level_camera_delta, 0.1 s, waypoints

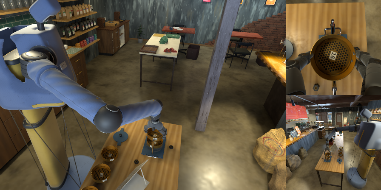R 125 994 1023, 8 95 30, 95 1 -31, 122, tips 0 -74 177, 15 70 179, -15 70 179. Base. Camera 1146, 2 53 85, 100 -3 0

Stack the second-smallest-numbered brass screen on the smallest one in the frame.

R499532500500501499486t500522502i500483501m500484501 B500500500
